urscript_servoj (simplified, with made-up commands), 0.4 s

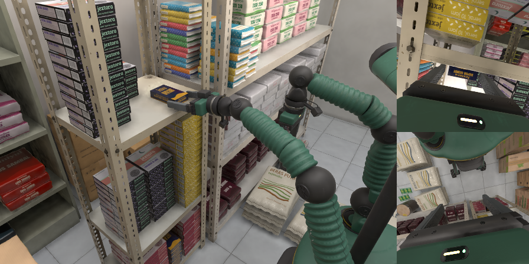R joints -5 0 13 72 0 108 17, 367 -103 887, 0 0 -100, 0 100 0, 110. L joints -14 20 7 63 127 -26 -129, 738 54 1017, 99 0 -17, 0 100 0, 96. Torso joints 211. Base. Camera 118 731 1476, 52 -65 -55, -78 -62 0
right: servoj([-0.0811, 0.0022, 0.2198, 1.2581, -0.0010, 1.8821, 0.3004])
right: rq_move(0)
left: servoj([-0.2478, 0.3507, 0.1203, 1.0978, 2.2220, -0.4603, -2.2541])
left: rq_move(33)
set_torso([0.211])
set_base([0.000, 0.000, 0.0000])

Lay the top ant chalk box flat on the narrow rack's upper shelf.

right: servoj([-0.0811, 0.0031, 0.2198, 1.2576, -0.0013, 1.8816, 0.3004])
left: servoj([-0.2887, 0.1188, 0.1125, 1.3644, 2.1408, -0.4763, -2.1356])
